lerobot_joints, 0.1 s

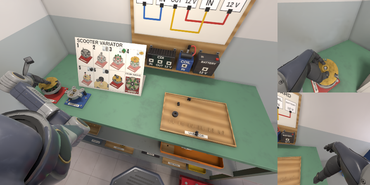R joints 97 50 -26 130 71 -100 27, 339 -408 1130, 46 15 -87, 81 -46 36, 96, tips 15 -12 123, 21 106 124, 4 106 125, -13 107 122, -28 104 102. L joints 48 37 25 80 7 -71 19, 402 681 910, 54 -8 -84, -15 -99 0, 13, tips 15 -26 124, 15 -65 125, 7 -45 62, -10 -42 56, -22 -42 51. Torso joints 568. Base. Head 18 52. Camera 104 24 1423, 59 19 -78, 31 -95 0
{"right_j1.pos": 96.8, "right_j2.pos": 50.3, "right_j3.pos": -25.8, "right_j4.pos": 130.5, "right_j5.pos": 71.2, "right_j6.pos": -99.7, "right_j7.pos": 27.2, "right_grip.pos": 100, "right_thumb_x.pos": 15.0, "right_thumb_y.pos": -12.1, "right_thumb_z.pos": 123.1, "right_index_x.pos": 21.1, "right_index_y.pos": 105.7, "right_index_z.pos": 124.2, "right_middle_x.pos": 4.0, "right_middle_y.pos": 106.3, "right_middle_z.pos": 125.3, "right_ring_x.pos": -12.5, "right_ring_y.pos": 106.7, "right_ring_z.pos": 121.6, "right_little_x.pos": -28.1, "right_little_y.pos": 104.4, "right_little_z.pos": 102.2, "left_j1.pos": 47.9, "left_j2.pos": 37.1, "left_j3.pos": 25.4, "left_j4.pos": 80.3, "left_j5.pos": 6.8, "left_j6.pos": -71.5, "left_j7.pos": 18.5, "left_grip.pos": 14, "left_thumb_x.pos": 15.3, "left_thumb_y.pos": -26.5, "left_thumb_z.pos": 124.0, "left_index_x.pos": 14.9, "left_index_y.pos": -65.0, "left_index_z.pos": 125.4, "left_middle_x.pos": 6.9, "left_middle_y.pos": -44.7, "left_middle_z.pos": 62.3, "left_ring_x.pos": -10.1, "left_ring_y.pos": -42.3, "left_ring_z.pos": 55.9, "left_little_x.pos": -21.8, "left_little_y.pos": -42.0, "left_little_z.pos": 50.6, "t1.pos": 567.8, "forward.pos": 0.0, "left.pos": 0.0, "turn_left.pos": 0.0, "pan.pos": 18.0, "tilt.pos": 51.6}

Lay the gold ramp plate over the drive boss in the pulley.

{"right_j1.pos": 96.8, "right_j2.pos": 50.3, "right_j3.pos": -25.8, "right_j4.pos": 130.5, "right_j5.pos": 71.2, "right_j6.pos": -99.6, "right_j7.pos": 27.1, "right_grip.pos": 100, "right_thumb_x.pos": 14.9, "right_thumb_y.pos": -12.0, "right_thumb_z.pos": 123.1, "right_index_x.pos": 21.1, "right_index_y.pos": 105.6, "right_index_z.pos": 124.3, "right_middle_x.pos": 3.9, "right_middle_y.pos": 106.3, "right_middle_z.pos": 125.3, "right_ring_x.pos": -12.6, "right_ring_y.pos": 106.7, "right_ring_z.pos": 121.6, "right_little_x.pos": -28.2, "right_little_y.pos": 104.3, "right_little_z.pos": 102.2, "left_j1.pos": 47.8, "left_j2.pos": 36.1, "left_j3.pos": 25.7, "left_j4.pos": 79.6, "left_j5.pos": 7.2, "left_j6.pos": -69.7, "left_j7.pos": 18.1, "left_grip.pos": 0, "left_thumb_x.pos": 16.6, "left_thumb_y.pos": -41.5, "left_thumb_z.pos": 120.1, "left_index_x.pos": 17.4, "left_index_y.pos": -49.1, "left_index_z.pos": 120.5, "left_middle_x.pos": 6.9, "left_middle_y.pos": -44.8, "left_middle_z.pos": 62.2, "left_ring_x.pos": -10.2, "left_ring_y.pos": -42.6, "left_ring_z.pos": 55.7, "left_little_x.pos": -21.1, "left_little_y.pos": -41.4, "left_little_z.pos": 51.0, "t1.pos": 567.9, "forward.pos": 0.0, "left.pos": 0.0, "turn_left.pos": 0.0, "pan.pos": 17.9, "tilt.pos": 51.5}
